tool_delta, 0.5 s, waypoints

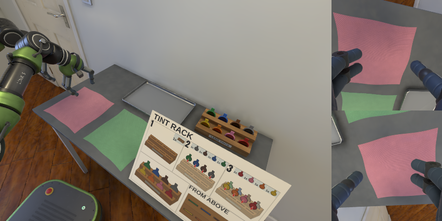R -332 477 580, 7 99 11, -65 13 -75, 69, tips 0 -44 146, 12 42 146, -12 42 147. L -481 478 678, 8 99 11, 48 -13 87, 69, tips 0 44 146, 12 -43 147, -12 -43 147. Base. Camera 661, 5 72 69, 100 -7 0

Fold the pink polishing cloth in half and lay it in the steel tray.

R497520621486501497501t500500500i500500500m500500500 L506481621514502498501t500500500i500500500m500500500 B500500500
